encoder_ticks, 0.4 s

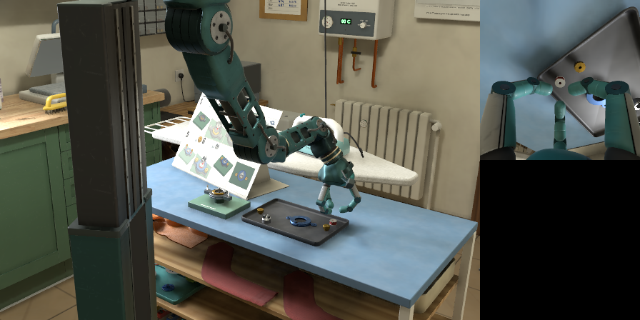R joints -60 29 62 -38 -77 -108, 377 387 42, 0 0 -100, -99 14 0, 29, tips 0 -22 137, 20 11 136, -20 11 137. Torso joints 812. Base. Camera 307 -1081 691, -13 94 -32, 99 14 1
1362,2373,2758,1617,1174,822,29,0,-22,137,20,11,136,-20,11,137,812,0,0,2048

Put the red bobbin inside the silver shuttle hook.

1361,2389,2665,1603,1234,873,29,0,-22,137,20,11,136,-20,12,136,812,0,0,2048
